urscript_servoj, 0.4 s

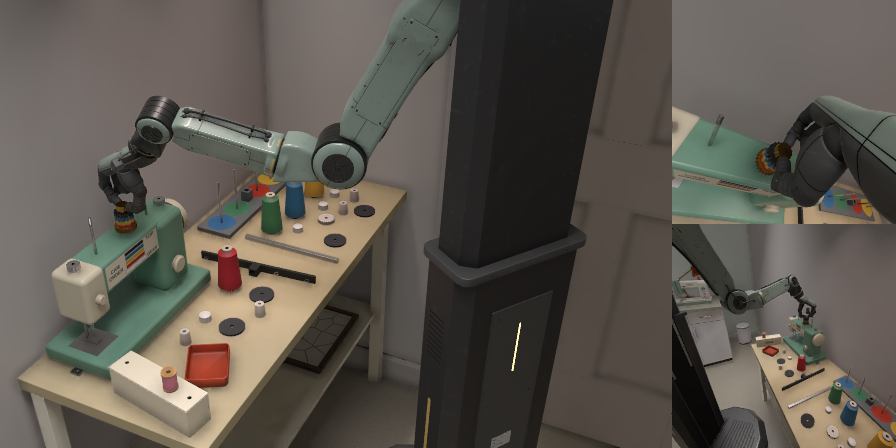R joints -54 20 85 -19 -74 32, 489 481 270, 0 0 -100, 93 38 0, 7, tips 21 38 128, 24 75 130, 8 54 76, -13 52 67. Torso joints 841. Base. Camera -919 764 1102, 74 -41 -54, -48 -88 0
servoj([-0.9442, 0.3534, 1.4816, -0.3388, -1.2855, 0.5627])
rq_move(240)
set_thumb([0.021, 0.038, 0.128])
set_index([0.024, 0.075, 0.130])
set_middle([0.008, 0.054, 0.076])
set_ring([-0.013, 0.052, 0.067])
set_torso([0.841])
set_base([0.000, 0.000, 0.0000])

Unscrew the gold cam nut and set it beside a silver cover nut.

servoj([-0.9466, 0.3573, 1.4782, -0.3391, -1.2869, 0.5677])
rq_move(255)
set_thumb([0.023, 0.051, 0.122])
set_index([0.026, 0.062, 0.124])
set_middle([0.008, 0.054, 0.075])
set_ring([-0.013, 0.051, 0.067])
set_base([0.000, 0.000, 0.0002])
